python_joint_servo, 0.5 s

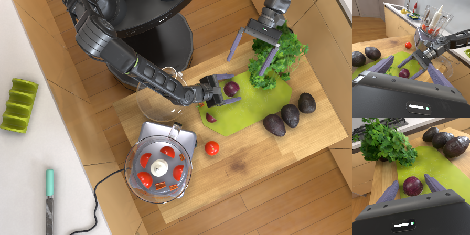R joints -14 51 6 89 54 33 70, 569 188 26, 12 81 -57, 99 -15 -1, 84. L joints -8 2 -33 117 57 53 69, 532 221 176, 56 -67 -48, -75 -66 6, 110. Torso joints 541. Camera 706 -123 1179, -11 5 -99, 42 91 0
right.servo_j([-0.249, 0.894, 0.098, 1.562, 0.938, 0.576, 1.217])
right.gripper.move(0.084)
left.servo_j([-0.139, 0.037, -0.572, 2.047, 0.997, 0.930, 1.205])
left.gripper.move(0.110)
torso.move(0.541)

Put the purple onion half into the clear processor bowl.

right.servo_j([-0.252, 0.890, 0.096, 1.566, 0.936, 0.570, 1.215])
right.gripper.move(0.049)
